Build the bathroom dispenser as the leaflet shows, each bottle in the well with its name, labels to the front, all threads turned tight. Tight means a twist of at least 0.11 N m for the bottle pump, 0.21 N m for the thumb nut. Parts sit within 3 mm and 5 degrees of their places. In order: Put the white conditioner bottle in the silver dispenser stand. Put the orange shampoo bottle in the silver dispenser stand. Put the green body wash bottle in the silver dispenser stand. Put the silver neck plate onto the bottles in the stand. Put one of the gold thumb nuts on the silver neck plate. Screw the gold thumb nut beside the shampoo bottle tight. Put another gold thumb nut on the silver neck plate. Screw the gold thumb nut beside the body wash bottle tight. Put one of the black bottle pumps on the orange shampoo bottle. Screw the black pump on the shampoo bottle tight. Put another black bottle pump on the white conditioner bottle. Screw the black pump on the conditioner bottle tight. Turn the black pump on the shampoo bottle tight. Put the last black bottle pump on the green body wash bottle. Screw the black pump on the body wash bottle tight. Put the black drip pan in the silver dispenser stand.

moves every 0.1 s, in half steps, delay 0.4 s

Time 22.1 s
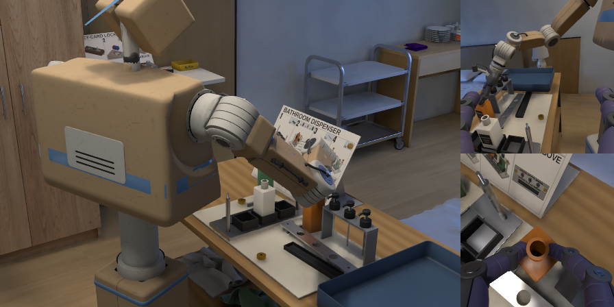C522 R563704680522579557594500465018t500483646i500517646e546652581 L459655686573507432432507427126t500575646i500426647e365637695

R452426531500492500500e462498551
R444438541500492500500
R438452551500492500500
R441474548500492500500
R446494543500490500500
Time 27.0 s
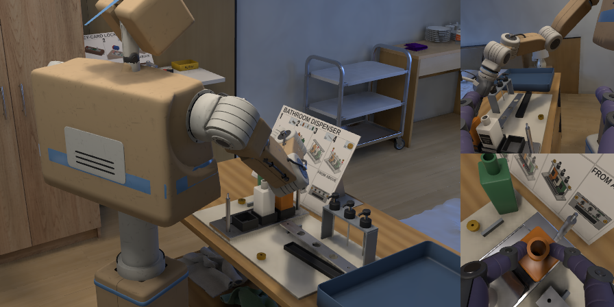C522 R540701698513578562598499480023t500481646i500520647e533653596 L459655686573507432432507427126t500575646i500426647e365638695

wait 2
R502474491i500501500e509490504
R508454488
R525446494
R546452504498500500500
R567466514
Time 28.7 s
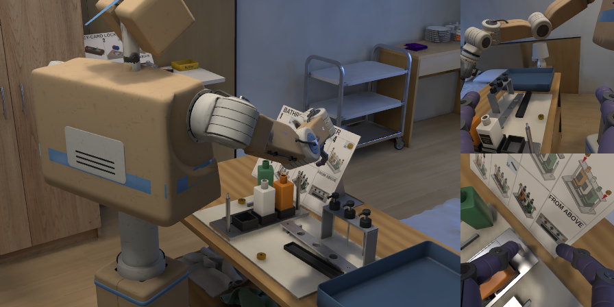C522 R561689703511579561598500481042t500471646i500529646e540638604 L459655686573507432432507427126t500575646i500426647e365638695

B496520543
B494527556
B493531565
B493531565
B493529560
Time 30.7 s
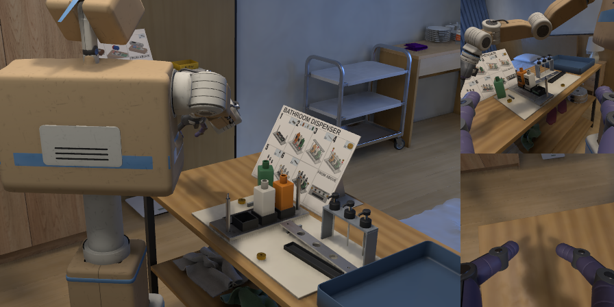C522 R452689770477579557593500538042t500471646i500529646e488638676 L377655700598507483483507402126t500575646i500426647e292638655

hold
hold
hold
hold
R505494493
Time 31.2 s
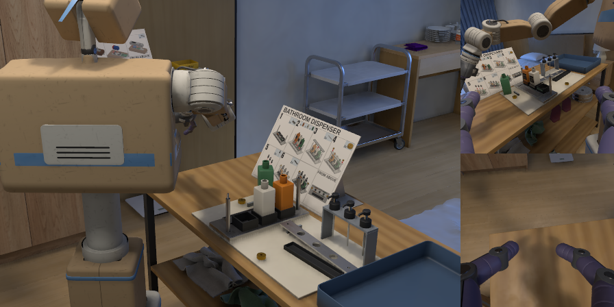C522 R448689772475579556592500540042t500471646i500529646e487638678 L374655700599507486486507401126t500575646i500426647e291638655

R513478487
R528464477
R551460464
R576466454498498500500
R592478453
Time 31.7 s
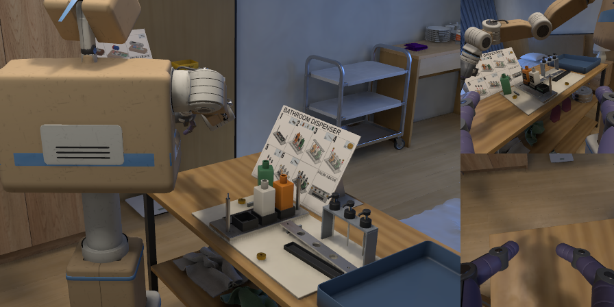C522 R448688771475579556592500540042t500471646i500529646e488639678 L374655700599507486485507401126t500575646i500426647e291638655

R596488454
R596498454498498500500
R599502455e565504469
R599506457500498500500
R601508459500496500500
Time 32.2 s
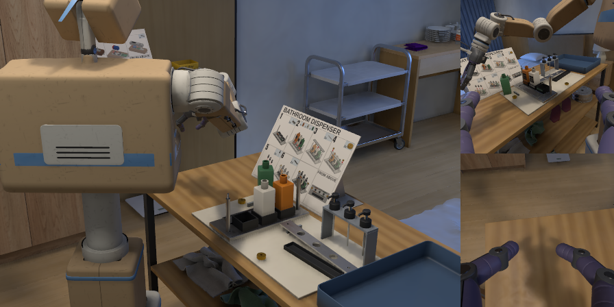C522 R462681763475579557591500540042t500471646i500529646e498643673 L374655700599507486485507401126t500575646i500426647e291638655

R601510459
R600512461498496500500e560490464
R596516460e564482463
R595518458498498498500e565474461
R593516457498500498500e557474461
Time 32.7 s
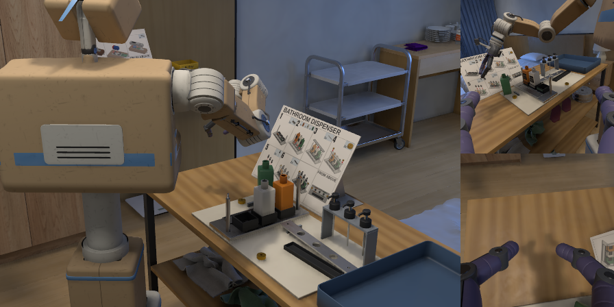C522 R491682752474578556591500542042t500471646i500529646e518646661 L374655700599507486485507401126t500575646i500426647e291637655

R590518453496502499500e551474460
R584520453496506499500e543478464
R572520457495510497500
R549516471496514499500
R523510485498514498500
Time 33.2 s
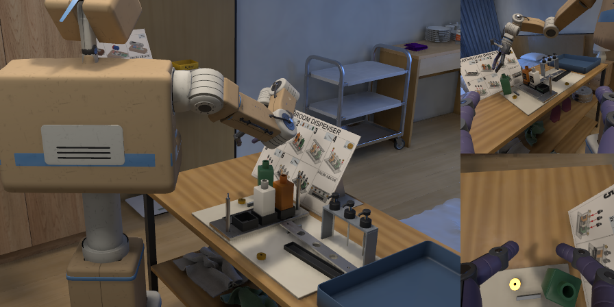C522 R516687741474580555590500543042t500471646i500529647e534641650 L374655700599507486485507401126t500575646i500426647e291637655

R507504494500510498500
hold
R499498496
hold
R498500498
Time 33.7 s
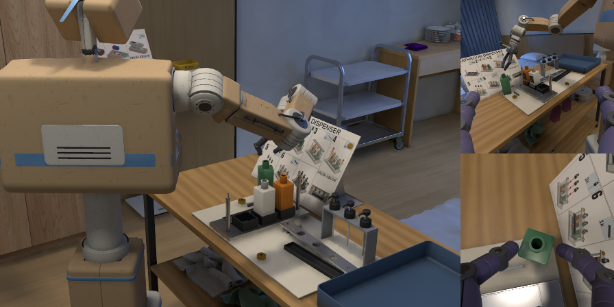C522 R529692734480582554594500535042t500471646i500529646e538640643 L375655700599507486485507401126t500575646i500426647e291637655

R494514501
R493530504
R492540508
R492540510500500500500
R494534508
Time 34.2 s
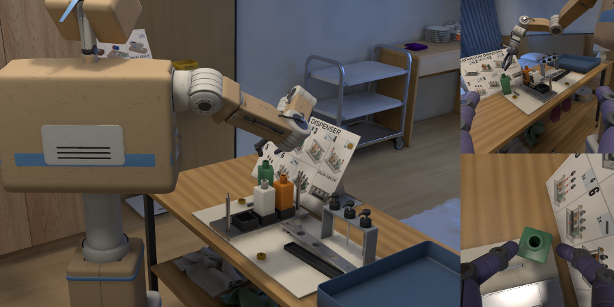C522 R530693734481582554594500534042t500471646i500529646e538641643 L375655700599507486485507401126t500575646i500426647e291637655

R495526505
R498512500
hold
hold
hold
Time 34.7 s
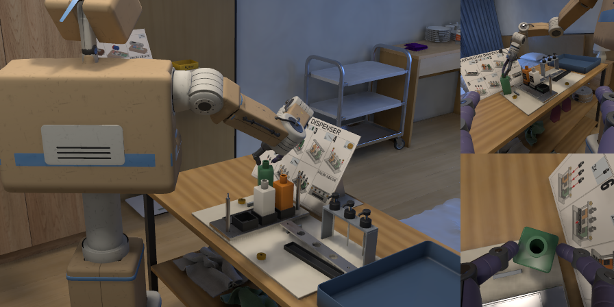C522 R528703737480582554594500534042t500471646i500529646e534644645 L374655700599507486485507401126t500575646i500426647e291638655

hold
hold
R496496499
R494496499
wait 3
Rt500505500i500495500
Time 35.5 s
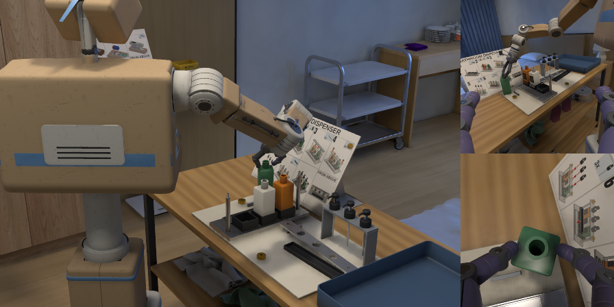C522 R528705737481582554594500534042t500471646i500529646e534644646 L374655700599507486485507401126t500575646i500426647e291637655

hold
Rt500505500i500495500
Rt500505500i500495500
Rt500505500i500495500
Rt500505500i500495500
Rt500505500i500495500
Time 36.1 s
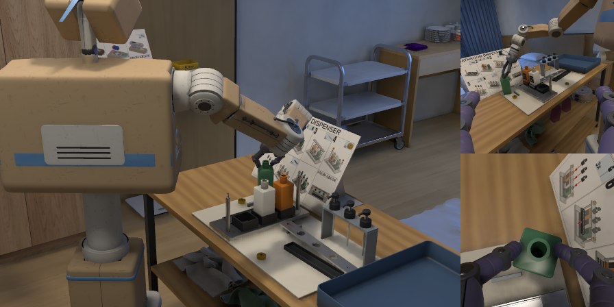C522 R527705737481582554594500534032t500476646i500525646e534644646 L374655700599507486485507401126t500575646i500426647e291637655

Rt500505500i500495500
Rt500501499i500498499
Rt500508496i500488495
Rt500515493i500478490
Rt500518492i500473488
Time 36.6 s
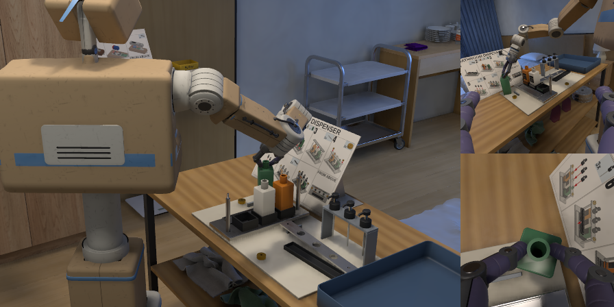C522 R527704737481582554594500534021t500482646i500519647e534644646 L374655700599507486485507401126t500575646i500426647e291637655

R499490496500498500500
R497480497500494500500i500475489
R491462498500488500500
R481440498500482500500
R469422497500476500500
R450412497500472500500e508456529
R432414497500470500500e509450531
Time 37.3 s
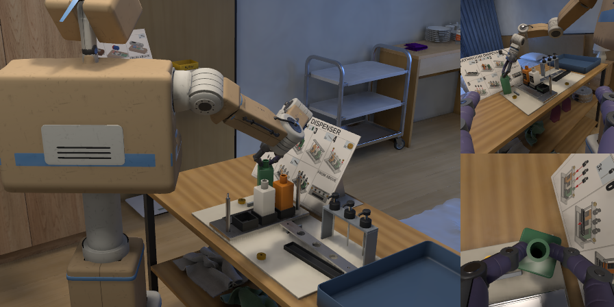C522 R527701737478582553593500538017t500483645i500517646e534643647 L375655700599507486485507401126t500575646i500426647e291638655

R419422494500472500500e507452529
R410422493500474502500e503450532
R414424492498476502500e499446533
R424414490500476502500e498440535
R445406484500476502500e502432528
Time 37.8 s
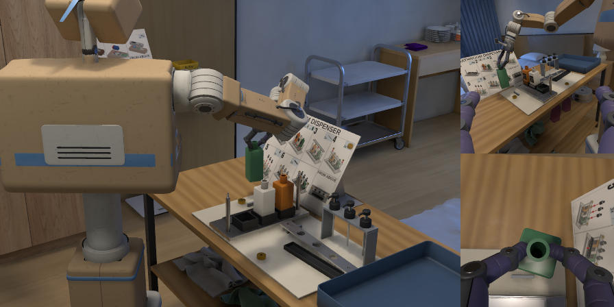C522 R513682737467582547581499558017t500483645i500517646e537633652 L375655700599507486485507401126t500575646i500426647e291638655

R470402474500478502500e510426516
R497400460498482500500e520420496
R518408443498484500500e530420471
R532424423500486500500e542434448
R535446410500490502500e545452424
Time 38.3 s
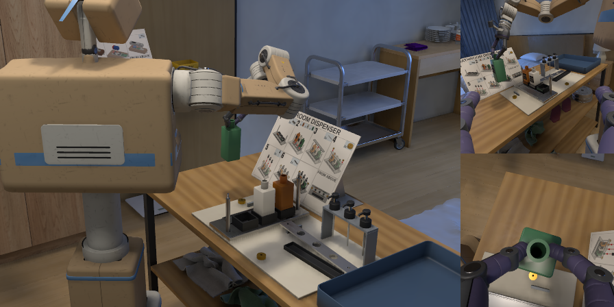C522 R497664735459582540569499572017t500483645i500517646e538621657 L374655701599507486485507401126t500575646i500426647e291637655

R534468396498492502500e544468410
R527490392498494502500e538486403
R521512393e530496397
R518532396
R513552403498500500500
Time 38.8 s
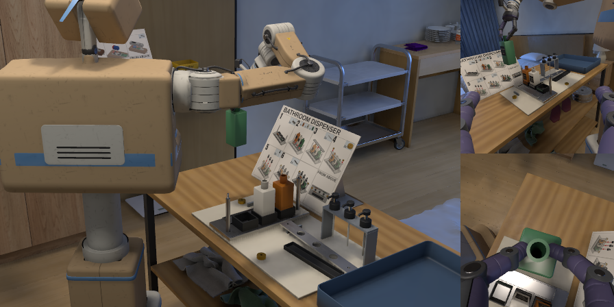C522 R503646717455582535561499579017t500484645i500517646e548604646 L374655700599507486485507401126t500575646i500426647e291638655

R511568411498502500500
R508580426500504502500
R505590441500506502500
R504598454500506502500
R503600467500506500500e500506490
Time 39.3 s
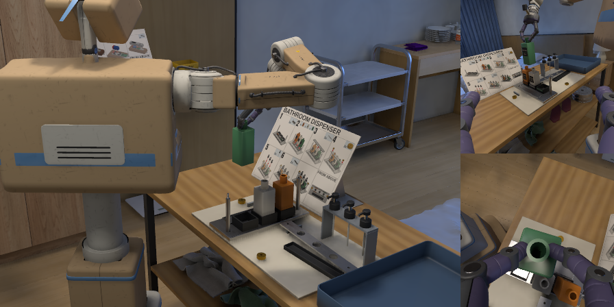C522 R508656689455582534560500580017t500483645i500517646e555601613 L375655700599507486485507401126t500575646i500426647e291637655

R501596479500506500500e504514507
R501578487500506500500
R500556490
R499532494502504500500
R499512496
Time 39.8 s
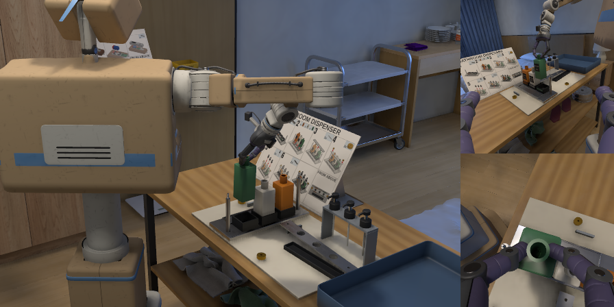C522 R509679679456582536564500577017t500483645i500517646e554600604 L375655700599507486485507401126t500575646i500426647e291637655

hold
hold
hold
hold
R498498498
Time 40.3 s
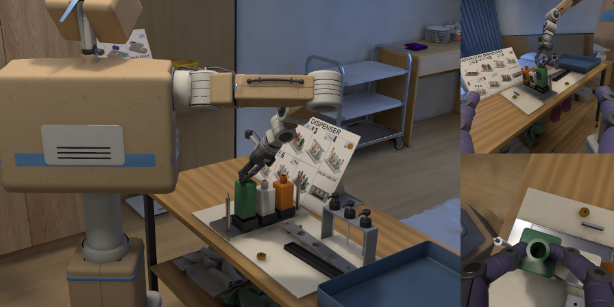C522 R509691678456582538566500575017t500484645i500517646e555602607 L375655700599507486485507401126t500575646i500426647e291637655

R498500498500500498500
R498504498
R498506498
R498506498
R498506498
